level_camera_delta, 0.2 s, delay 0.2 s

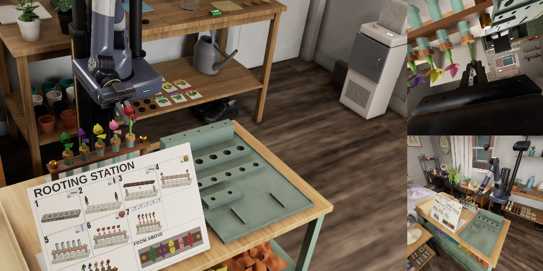R -157 833 1240, 50 38 -78, 84 0 54, 12. Base. Camera 1019, 5 58 82, 100 -8 0

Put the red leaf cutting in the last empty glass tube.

R500535501500500500488
